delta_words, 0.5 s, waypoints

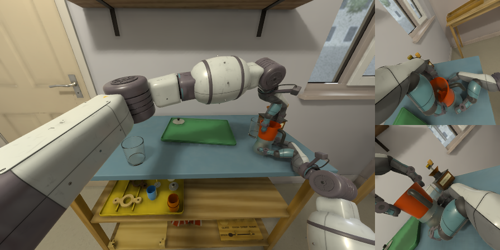R 382 383 502, -70 20 69, 70 -1 71, 66, tips 22 13 153, 34 96 154, 9 101 155. L 374 271 507, 0 100 0, -83 0 -55, 73, tips 23 -11 153, 33 -105 154, 9 -104 154. Camera 1303, 0 47 88, 100 0 0

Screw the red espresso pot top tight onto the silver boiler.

R right 0 tipaway 0 close 15t501529496i499487498m499484497 L right 1 down 2 tipnear 1 cw 39 close 15t500478498i499511500m500510499
